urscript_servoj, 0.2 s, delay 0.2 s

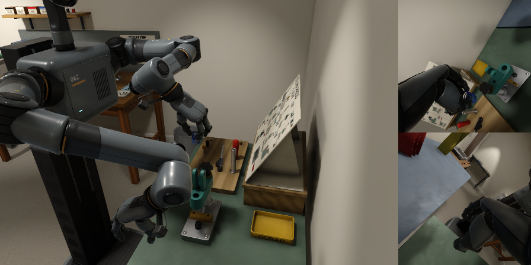R joints 84 65 -99 83 123 -104 -163, 499 -339 170, -9 11 -99, -98 -18 7, 56, tips 17 11 123, 27 83 125, 6 83 125, -13 40 67. L joints 87 35 -75 111 58 -102 80, 529 -28 304, -5 32 -95, -100 6 7, 18, tips 17 -28 123, 25 -62 124, 6 -63 124, -13 -42 57. Torso joints 709. Base. Camera 865 -737 742, -36 80 -48, 92 39 -4
servoj([1.4723, 1.1292, -1.7228, 1.4414, 2.1413, -1.8157, -2.8464]) # right
rq_move(107) # right
set_thumb([0.017, 0.011, 0.123]) # right
set_index([0.027, 0.083, 0.125]) # right
set_middle([0.006, 0.083, 0.125]) # right
set_ring([-0.013, 0.040, 0.067]) # right
servoj([1.5222, 0.6138, -1.3081, 1.9426, 1.0073, -1.7813, 1.3960]) # left
rq_move(207) # left
set_thumb([0.017, -0.028, 0.123]) # left
set_index([0.025, -0.062, 0.124]) # left
set_middle([0.006, -0.063, 0.124]) # left
set_ring([-0.013, -0.042, 0.057]) # left
set_torso([0.709])
set_base([0.000, 0.000, 0.0000])

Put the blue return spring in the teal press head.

servoj([1.4792, 1.1267, -1.7292, 1.4396, 2.1462, -1.8154, -2.8464]) # right
rq_move(106) # right
set_thumb([0.017, 0.010, 0.123]) # right
servoj([1.5967, 0.3681, -1.3525, 1.6770, 0.9852, -1.6571, 1.3456]) # left
rq_move(245) # left
set_thumb([0.018, -0.037, 0.121]) # left
set_index([0.025, -0.056, 0.123]) # left
set_middle([0.006, -0.060, 0.123]) # left
set_ring([-0.013, -0.041, 0.058]) # left
